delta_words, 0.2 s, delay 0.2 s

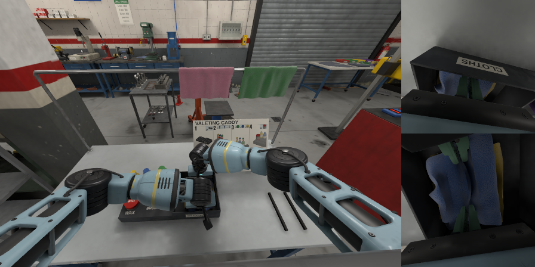R 0 623 376, 1 100 -9, -100 1 -6, 6. L -2 618 270, -1 98 21, -100 0 -7, 5. Base. Camera 1454, 0 62 79, 100 0 0

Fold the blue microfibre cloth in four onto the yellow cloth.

R up 3 close 3 L right 1 up 3 away 1 close 2 B500500500
